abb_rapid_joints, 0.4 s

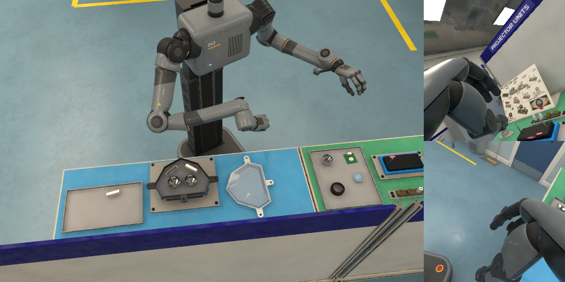R joints 29 40 -47 122 75 -74 -8, 370 15 993, -34 1 -94, 14 99 -4, 43, tips 17 5 123, 27 87 125, 6 44 74, -13 40 66. L joints -24 24 24 110 -83 16 116, 508 451 1108, 78 7 -62, -62 -5 -79, 31, tips 17 -23 123, 26 -71 125, 6 -70 124, -13 -40 67. Torso joints 784. Base. Camera 1148 -624 2322, -50 27 -82, 50 87 -2
T_ROB_R: MoveAbsJ [28.7,39.7,-47.5,122.2,74.7,-73.9,-8.2], vmax, fine, tool0;
T_ROB_R: g_MoveTo 43.4;
T_ROB_R: Set_thumb [16.8,5.4,123.4];
T_ROB_R: Set_index [27.2,87.0,125.0];
T_ROB_R: Set_middle [5.6,43.6,74.4];
T_ROB_R: Set_ring [-13.1,40.2,66.3];
T_ROB_L: MoveAbsJ [-24.2,24.4,24.0,109.7,-83.3,15.6,115.7], vmax, fine, tool0;
T_ROB_L: g_MoveTo 31.3;
T_ROB_L: Set_thumb [16.9,-23.0,123.2];
T_ROB_L: Set_index [25.7,-71.0,124.5];
T_ROB_L: Set_middle [5.6,-70.5,124.1];
T_ROB_L: Set_ring [-13.1,-40.3,66.7];
Set_torso [784.0];
Set_base [0.0,0.0,0.0];

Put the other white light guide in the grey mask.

T_ROB_R: MoveAbsJ [16.3,56.1,-38.1,133.6,76.1,-69.3,-16.6], vmax, fine, tool0;
T_ROB_R: g_MoveTo 44.9;
T_ROB_R: Set_thumb [16.9,4.4,123.4];
T_ROB_R: Set_index [27.2,87.5,125.0];
T_ROB_R: Set_middle [5.6,44.3,73.8];
T_ROB_R: Set_ring [-13.4,41.0,65.6];
T_ROB_L: MoveAbsJ [-24.2,24.3,24.0,109.7,-83.1,15.7,115.6], vmax, fine, tool0;
T_ROB_L: Set_thumb [17.0,-23.1,123.2];
T_ROB_L: Set_index [25.2,-70.3,124.5];
T_ROB_L: Set_middle [5.6,-70.0,124.1];
T_ROB_L: Set_ring [-13.2,-40.2,66.3];
